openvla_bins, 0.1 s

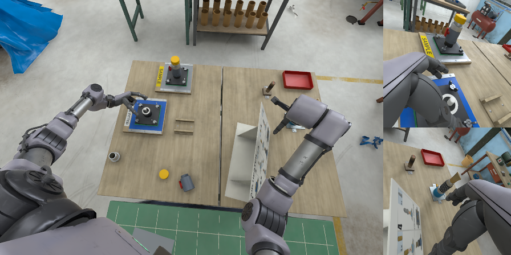R 367 -15 656, -4 48 88, 80 -51 32, 96, tips 15 -12 123, 26 105 124, 5 106 125, -16 106 122, -40 102 103. L -274 -118 909, 76 48 44, -22 83 -51, 96, tips 15 12 123, 26 -105 124, 5 -106 125, -11 -40 66, -27 -38 60. Base. Camera 924, 0 -36 -93

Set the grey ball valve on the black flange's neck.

128 128 128 128 128 128 255 128 128 128 128 128 128 128 128 128 128 128 128 128 128 128 131 133 124 130 130 133 255 128 125 129 128 131 129 128 132 128 128 128 128 128 128 128 128 128 128
